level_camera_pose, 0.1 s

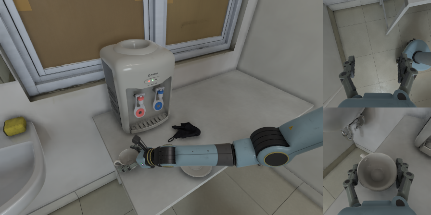R -138 631 435, -76 56 33, 39 0 92, 90. L -120 526 -107, -11 91 41, 95 -3 31, 104. Camera 669, 1 62 79, 100 -2 0
R465658359424556533539500592090 L470631223489591541595497531104

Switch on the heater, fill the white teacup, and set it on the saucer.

R465658359424556533539500592053
